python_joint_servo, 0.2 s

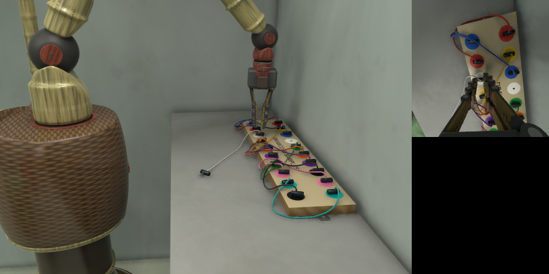R joints 7 27 26 84 0 42 110, 646 -76 76, 0 0 -100, 89 -46 0, 15. Torso joints 202. Base. Camera 56 -1056 475, 35 86 -37, 93 -37 0
arm.servo_j([0.126, 0.464, 0.460, 1.474, 0.006, 0.740, 1.914])
arm.gripper.move(0.015)
torso.move(0.202)
base.move(0.000, 0.000, 0.000)

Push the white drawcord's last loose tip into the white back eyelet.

arm.servo_j([0.172, 0.340, 0.472, 1.580, 0.003, 0.744, 1.962])
arm.gripper.move(0.040)
